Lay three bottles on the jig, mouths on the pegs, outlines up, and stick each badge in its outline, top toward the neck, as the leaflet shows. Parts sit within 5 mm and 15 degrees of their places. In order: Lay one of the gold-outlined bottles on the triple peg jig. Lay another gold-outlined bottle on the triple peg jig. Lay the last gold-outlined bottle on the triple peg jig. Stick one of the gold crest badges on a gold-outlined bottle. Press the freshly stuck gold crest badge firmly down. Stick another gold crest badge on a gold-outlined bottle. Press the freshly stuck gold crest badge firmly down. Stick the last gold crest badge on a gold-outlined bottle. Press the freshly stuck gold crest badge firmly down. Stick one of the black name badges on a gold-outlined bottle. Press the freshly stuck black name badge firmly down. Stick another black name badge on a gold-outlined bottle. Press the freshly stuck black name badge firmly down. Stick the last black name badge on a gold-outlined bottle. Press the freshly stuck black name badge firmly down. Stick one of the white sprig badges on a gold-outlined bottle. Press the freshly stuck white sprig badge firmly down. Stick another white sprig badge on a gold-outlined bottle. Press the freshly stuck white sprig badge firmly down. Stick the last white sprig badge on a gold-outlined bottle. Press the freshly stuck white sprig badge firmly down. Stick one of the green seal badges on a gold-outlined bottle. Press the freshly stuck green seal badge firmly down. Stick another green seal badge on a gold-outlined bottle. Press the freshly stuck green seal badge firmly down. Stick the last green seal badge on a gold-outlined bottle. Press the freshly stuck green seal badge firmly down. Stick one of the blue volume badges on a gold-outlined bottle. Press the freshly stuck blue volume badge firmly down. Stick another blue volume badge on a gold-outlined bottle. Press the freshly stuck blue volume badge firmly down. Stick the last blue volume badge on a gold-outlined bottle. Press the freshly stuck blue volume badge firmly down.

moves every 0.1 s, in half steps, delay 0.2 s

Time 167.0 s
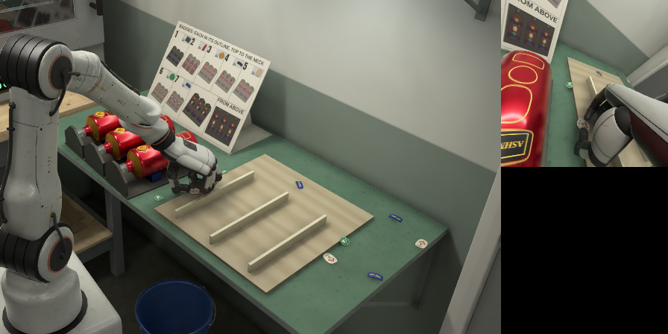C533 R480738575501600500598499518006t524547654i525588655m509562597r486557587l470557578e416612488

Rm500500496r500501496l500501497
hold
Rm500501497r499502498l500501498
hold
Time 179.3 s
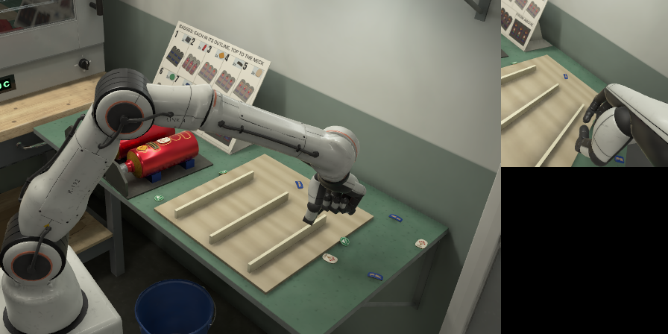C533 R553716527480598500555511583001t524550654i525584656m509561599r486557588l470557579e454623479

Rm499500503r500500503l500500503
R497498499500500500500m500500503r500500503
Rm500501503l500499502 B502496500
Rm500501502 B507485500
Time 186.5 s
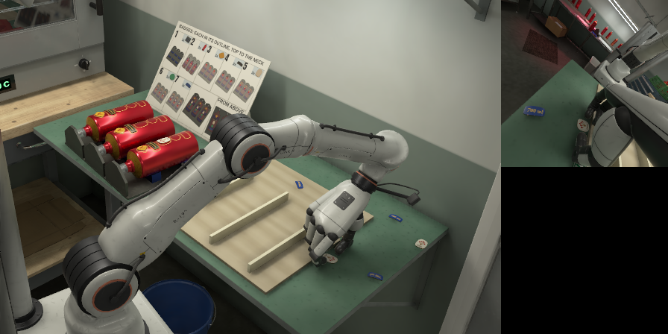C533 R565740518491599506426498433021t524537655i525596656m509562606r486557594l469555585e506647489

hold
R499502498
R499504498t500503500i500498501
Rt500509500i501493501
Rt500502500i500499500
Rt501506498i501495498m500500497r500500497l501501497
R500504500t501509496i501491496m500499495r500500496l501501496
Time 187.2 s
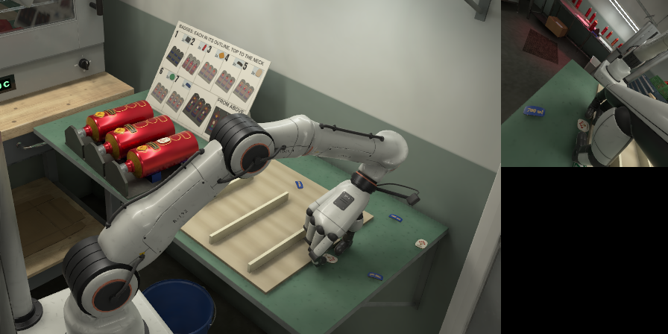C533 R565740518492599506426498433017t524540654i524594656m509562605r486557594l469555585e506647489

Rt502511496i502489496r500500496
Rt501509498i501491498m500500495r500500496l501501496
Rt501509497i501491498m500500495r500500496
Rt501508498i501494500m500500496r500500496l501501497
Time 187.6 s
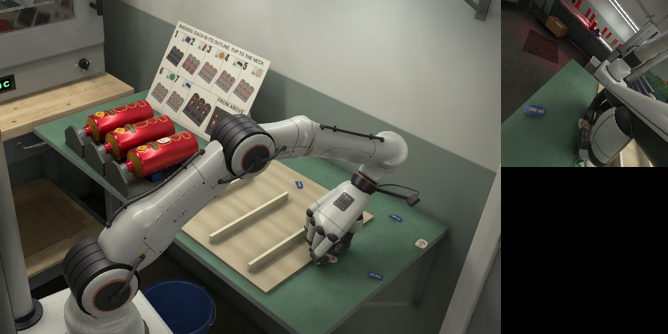C533 R565741518492599506426498433007t525547652i525588653m509561601r486557590l470556581e507647490

R496498497t501507498i501495500m500500496r500501496l500501497
R496482500t500504500i500497501m500500496r500501496l500501497
R495464503502498499500t498491505i498508506m500500508r500500507l500498507
R495468503502496499500i498508505
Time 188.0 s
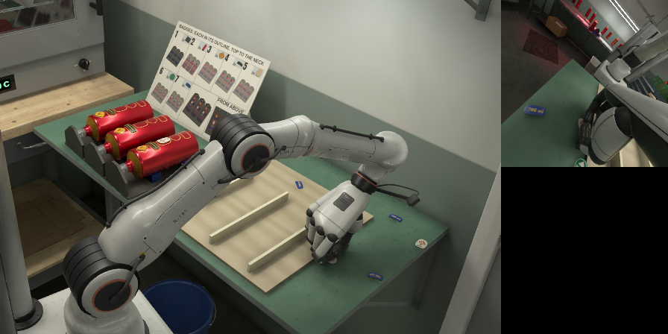C533 R565741518492599506426498433000t526556650i527579651m509561595r486557586l470558577e506647489

hold
Rm500502505r500500503l500500503
R499498498m500501503
Rt500499500i500501500
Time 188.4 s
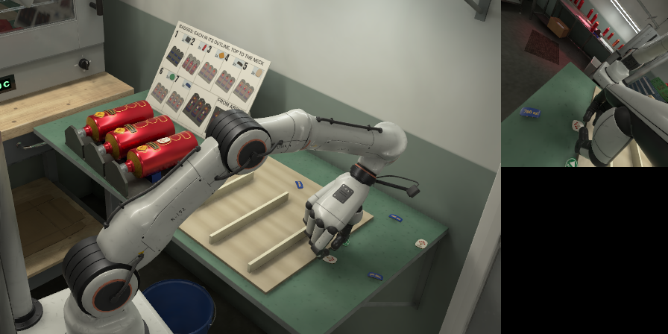C533 R565736518492599507427499432004t524548654i525586657m509561603r486557592l470556583e505645489

R498486496t500494500i499506500
R497476495t500488502i499511500
R497472495500502500500t500489501
R497476495
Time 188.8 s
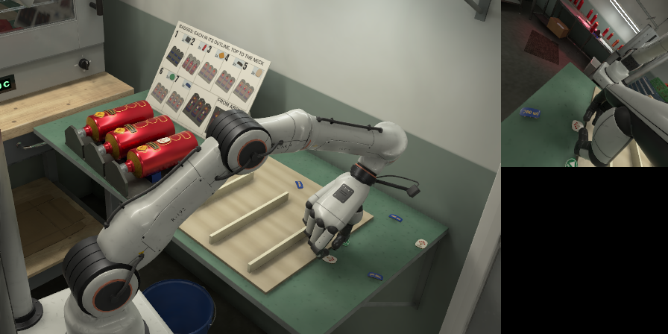C533 R565735518492599507427499432007t524546655i525588657m509562605r486557594l470556585e505644489

R497488495498502501500t500498499
R498500496t500500499
hold
R497500499
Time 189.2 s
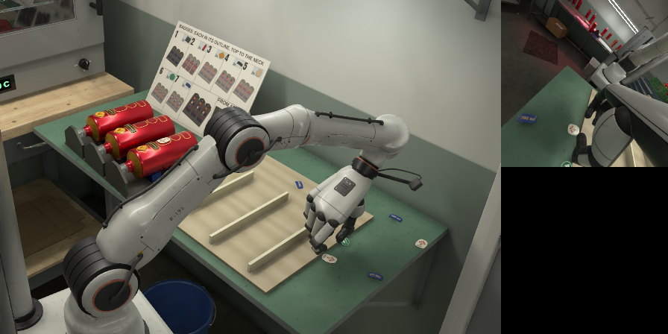C533 R564730517492599507426499433023t524535656i524597657m509562605r486557594l470556585e504643488

hold
hold
hold
R499508498500496500500
R500518500500492500500
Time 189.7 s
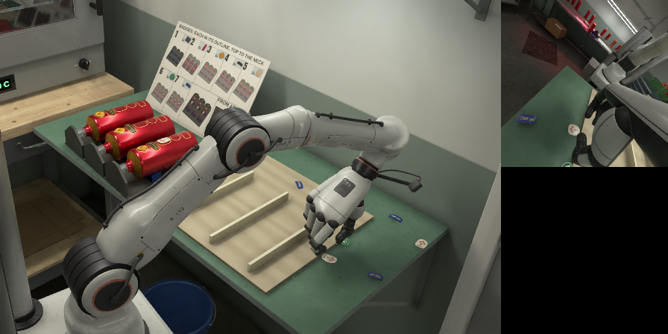C533 R564731517492599507426498433022t524536655i524597657m509562605r486557594l470556585e504643488

R500532500500492500500
R502540499502492499500
R501536497
R498522496
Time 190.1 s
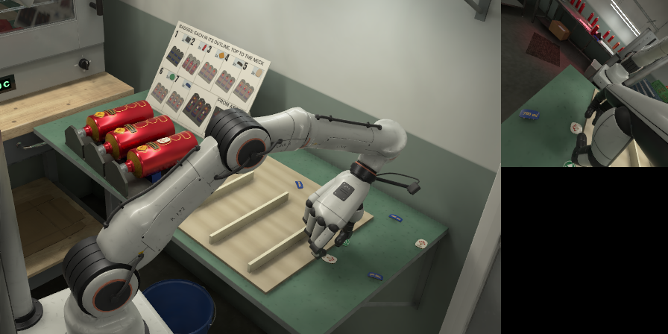C533 R564735518491599506429498430022t524536655i524597657m509562605r486557594l470556585e504644489

R499508498
R499502498
Ri499501500
hold
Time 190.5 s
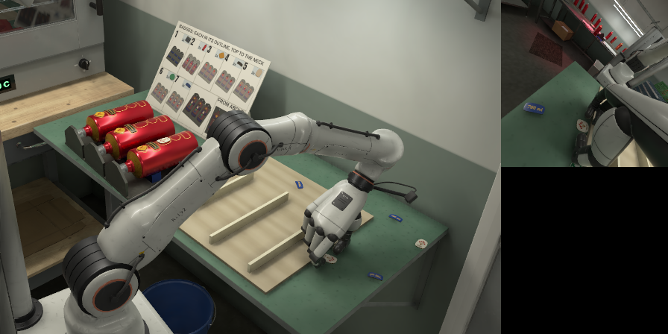C533 R564740517491599506430498428022t524536655i524597656m509562605r486557594l470556585e505645490

hold
R499502498i499501501
Rt500503500i500499501
Rt501508500i501493501
Rt500511500i501489501
Rt500500499i500499500
Rt500504498i500496498m500500497r499501497l500500497
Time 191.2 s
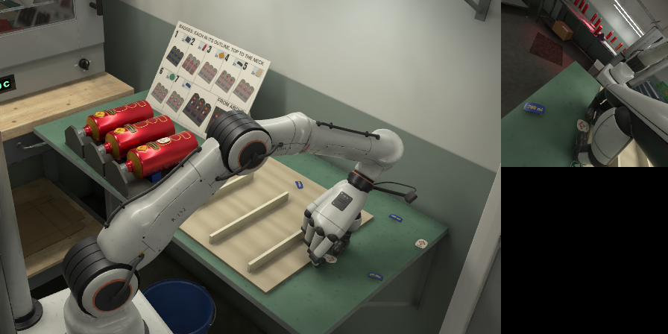C533 R564740517491599506430498428015t524541655i524593656m509562605r486557594l470556585e505645490

Rt501509496i501492496m500499495r500500496l501500496
R499500498t502512496i502490496r500500496l501501496
Rt501510497i501491497m500500495r500500496l501501496
Rt501510496m500500495r500500496l501501496
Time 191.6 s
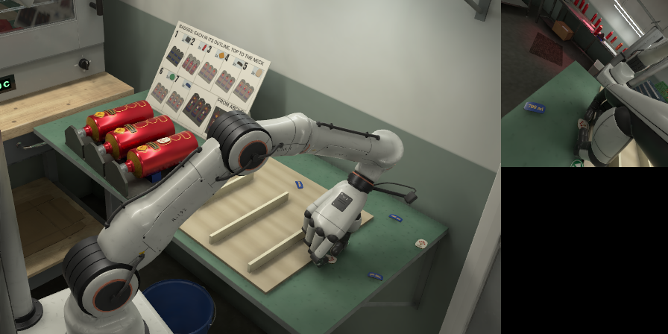C533 R565741517491599506430498428007t524546653i525587654m509561602r486557590l470556582e505646490

Rt500506499i500495500m500500496r500501496
Rt500503500i500497501m500500496r500501496l500501497
Rt499491505i498508506m500500504r500500504l500499503
Ri498511507
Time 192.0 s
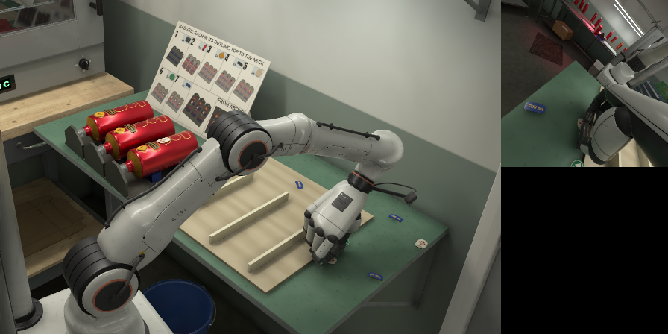C533 R565741517491599507430499428000t525557650i527578651m509561596r486558586l470557577e505646490

Ri497512507l500499504
R496488500500498500500t500495502i498510506m500500503r499500503l500500502
R494476501i498509505m500500503r499500503l500500503
R496480502t500499501i500502501m500500503r500500503
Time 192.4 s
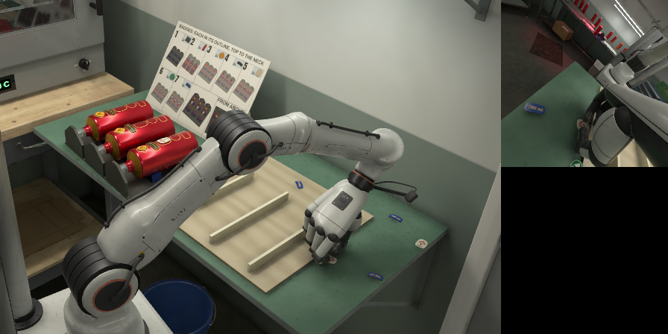C533 R565740517491599506430499428003t524548654i525585656m509561600r486557590l470556581e505645490

Rt500501500i501496498m499501503l500500502
R499500498i501494497r500500501l501499501
Rm500501502
R499498498
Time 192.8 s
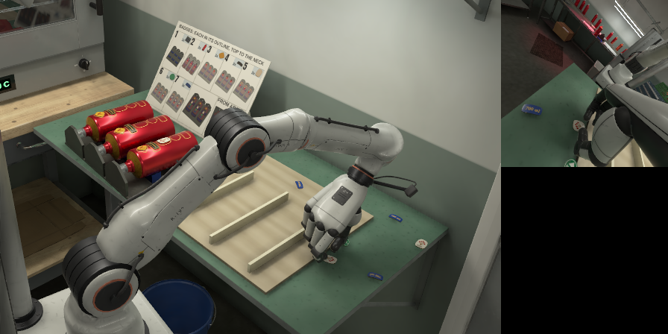C533 R564737518491599507431499428007t525547655i525589658m509561604r486557593l469556584e504644489

Rt500497500i500502500
R499488498498502496500t500492500i499508500
R499474498496506495500t499488501i498511500
R499466498492508493500
R501470497489512490500t499495500
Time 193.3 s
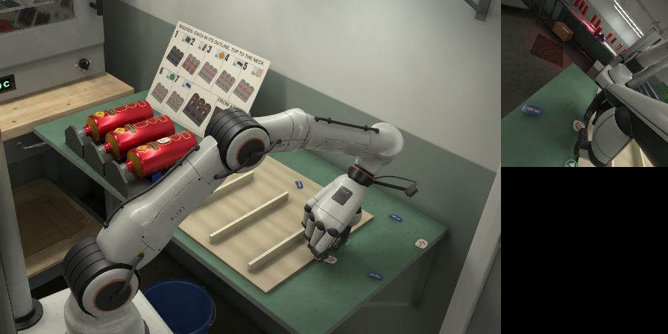C533 R564736518492600506430499428010t525545655i525589657m509562605r486557593l470555584e504644489

R501484497489508492500
R499500498495504498500i500500499
hold
R499502498500500500500
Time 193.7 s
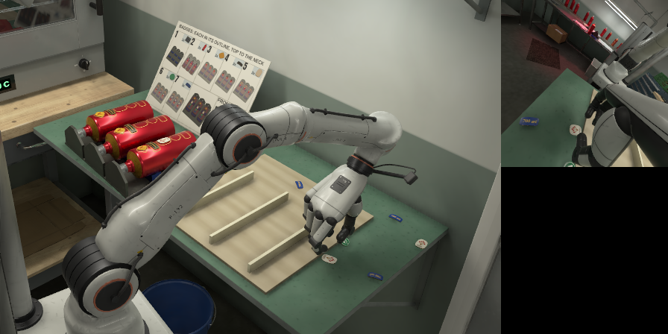C533 R565730517499600499426499433023t523536655i524598657m509562605r486557593l470555584e502642490

hold
hold
hold
R498506496504500503500
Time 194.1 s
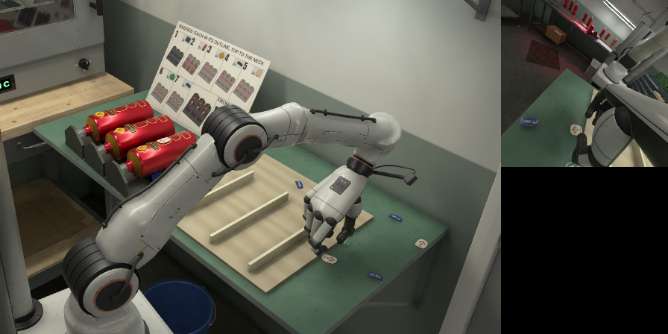C533 R565731517499600499425498434023t523535655i524597656m509562605r486557593l470555584e502643490

R498516496507500506500
R500530496511500508500
R499538498511500510500
R501534497
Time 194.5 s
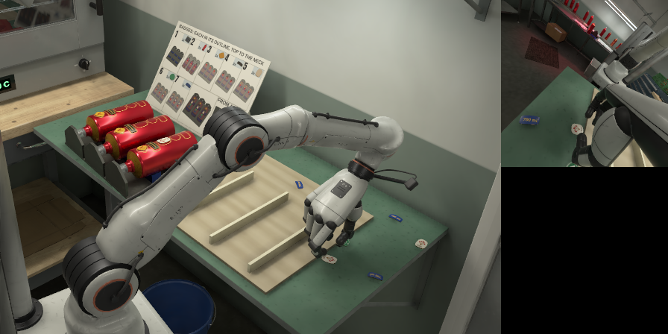C533 R565734517496600502425498434023t523535655i524597656m509562605r486557593l470555584e503643489

R499522498505502502500
R497508499
hold
hold
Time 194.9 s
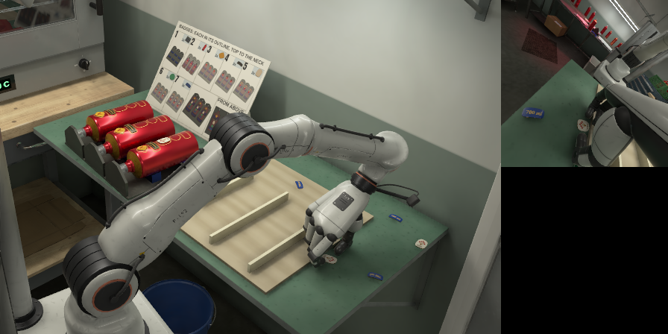C533 R565740517492599507425498434023t523536655i524597656m509562605r486557593l470555584e506646489

R499502498i500501501
R499504498t501503500i500498501
Rt501509500i501493501
Rt501512500i501489501
R499506498t500500499i500499500
Rt500503498i500497499m500500497r500501497l500501498
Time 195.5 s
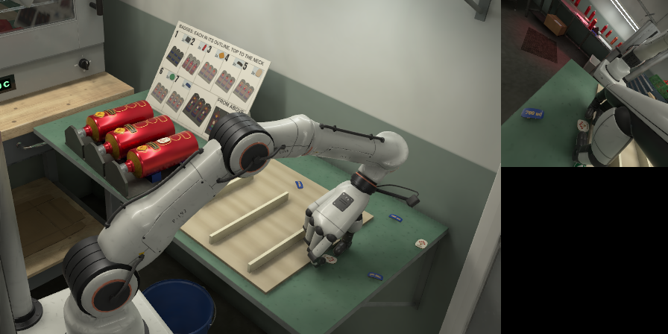C533 R565740517492599507425499434015t524541655i524593656m509562605r486557593l470555584e506646489

R499504498500498500500t501506497i501494497m500499495r500500496l501500496
Rt501510497i501492498r500500496l501501496
Rt501508498i501493498m500500495r500500496l501501496
Rt501509497i501492498m500500495r500500496l501501496
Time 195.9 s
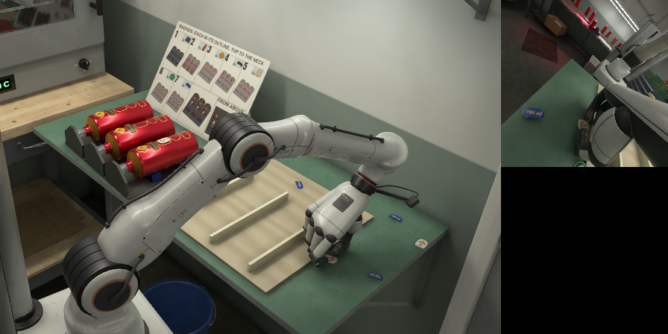C533 R565741517492599507425498434007t524546653i525588654m509561601r486557590l470556581e506646489

R497498499t501507498i501493499r500501496
R496484502t501508497m500500496r500501496l500501497
R493462503502496499500t501510496i501492498m500500496r500501496l500501497
R483432510509482500500t501507498i501494498m500501496l500501497
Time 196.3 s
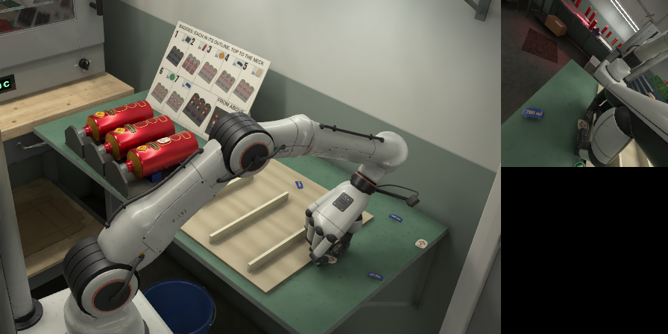C533 R565740517491599507425498434004t525547654i526585654m509561596r486557585l470557577e506646489

R468412522516468501500t499494504i499505504m499501512r499499510l501498509
R464426528517466503500
R477466517i499506503
R495496503501496502500l500500502
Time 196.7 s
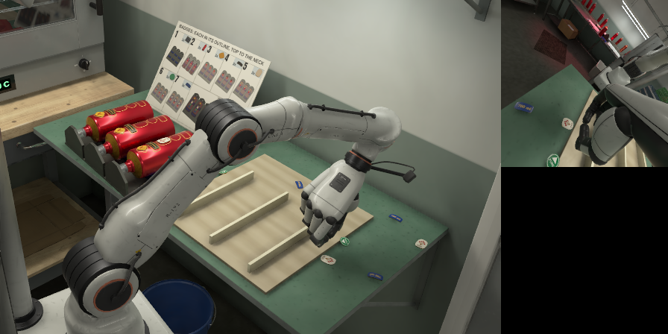C533 R560725521490598514437505423000t525553653i526582655m509561599r486557588l470556580e500638487

R501502497
hold
R499498498i499500500
R512500501t500494500i499506500
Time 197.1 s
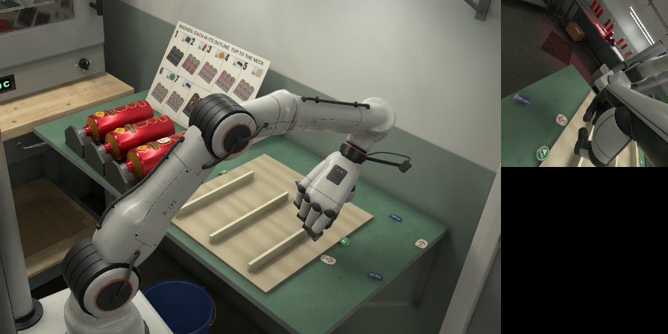C533 R559724523488598516441506420005t524548655i525586657m509562605r485557593l470555584e497636487

R528500502t500490501i499510500
R554502508501484497500t500491500
R579504513499464494500
R590506517498450492500
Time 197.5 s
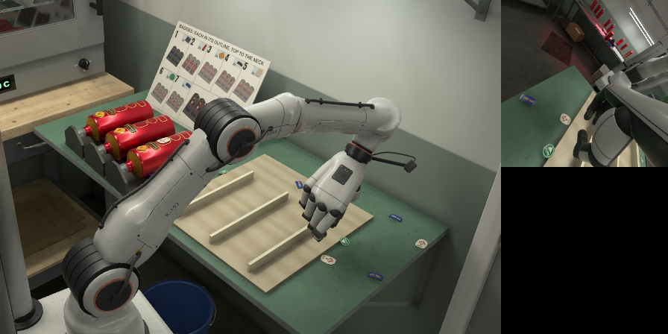C533 R563724523488598515442505419016t524541655i525593657m509562606r485557593l470555584e499639488

R590506517499440489500
R585502515499434487500
R576500515498432486500
R569500516499432485500
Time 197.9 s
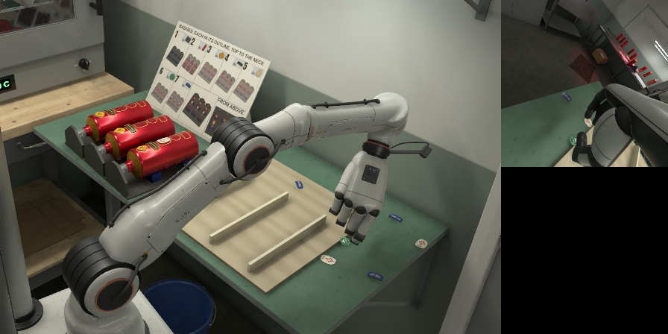C533 R583725526487599509479506402020t524537655i524596657m508562606r485557593l470555584e507652495

R567502515500434487500
R567502515500434487500
R571502515499434485500
R578502514501436484500
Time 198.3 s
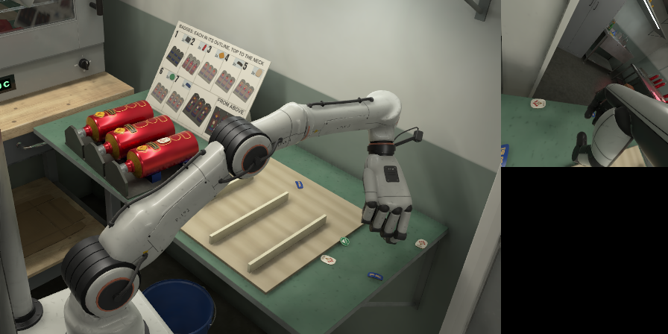C533 R598727529490600502529505404020t524537655i524596657m508562606r485557593l470555584e506653497

R587506516502436486500
R585508515503448488500
R575512513502464490500
R553510510502478490500
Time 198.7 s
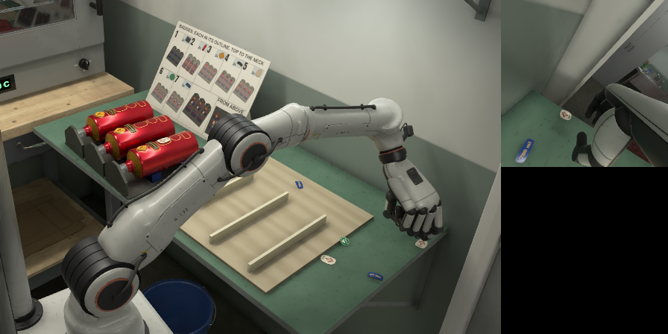C533 R616728532497600498570501429020t524537655i524596657m508562606r485557593l470555584e505650495

R524506504
R507500501
hold
hold
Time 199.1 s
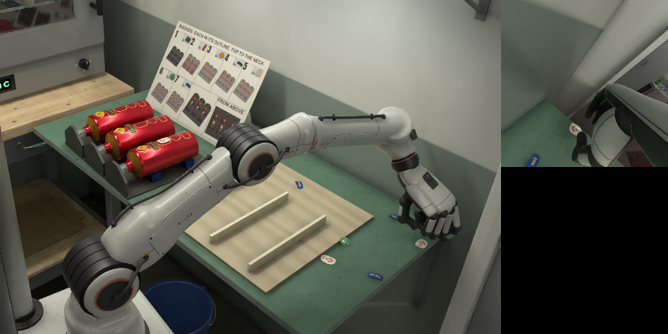C533 R625731533500600498579499438020t524537655i524596657m508562606r485557593l470555584e509655495

hold
hold
R497508499
R497520499
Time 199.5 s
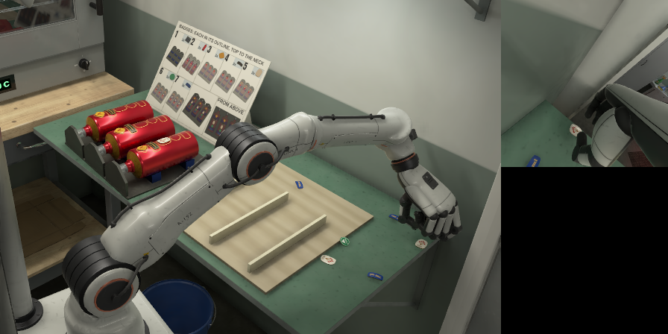C533 R626731534502600499579498438020t524537655i524596657m508562606r485557593l470555584e509654495

R499534498501498502500
R499542498
R499536498
R497524499
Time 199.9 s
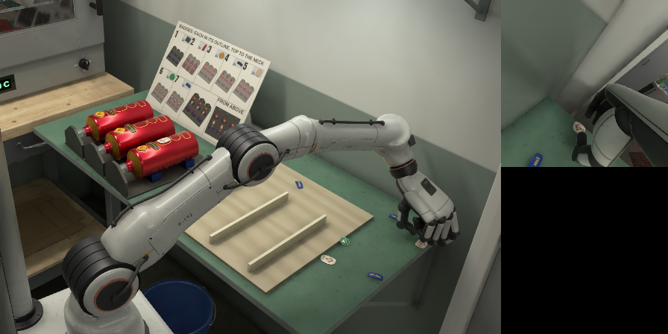C533 R626737534501600499579499439020t524537655i524596657m508562606r485557593l470555584e509655495

R497510499
hold
hold
R499504498t500507501i500494500
Ri501490500
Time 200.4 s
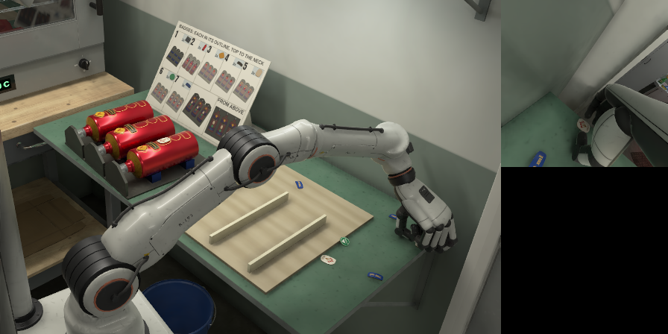C533 R626741534501600499579499439020t524538654i524596657m508562606r485557593l470555584e510656495

Ri500495500
Rt500501501i500495500
Ri500499500
Rt500500501
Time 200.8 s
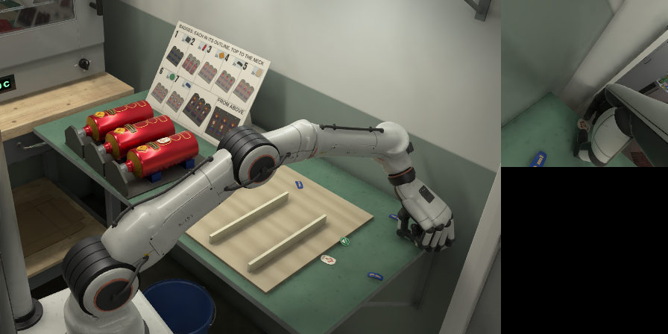C533 R626741534501600500579499439010t524544654i525589657m508562606r485557593l470555584e510657495

Rt500502500
Rt500501500i500497499
Rt501506498i501492496m500500497r500501497l500500498
Rt501510496i502487494m500499495r500500496l501500496
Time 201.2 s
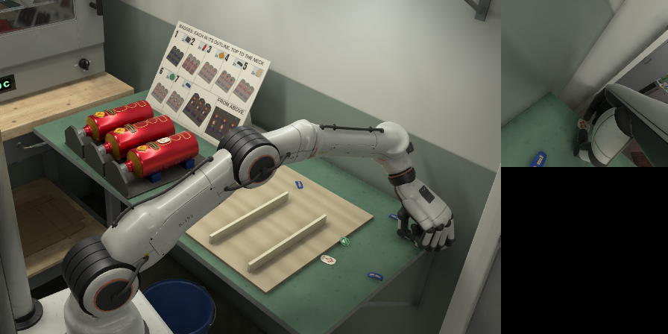C533 R626741534501600500579499439009t524545654i525588657m508562605r485557593l470555584e510657495

Rt501510496i502487494r500500496
Rt501508498i502489496m500500495r500500496l501501496
Ri502490496m500500495r500501496l501501496
Rt501507497i502491496r500501496
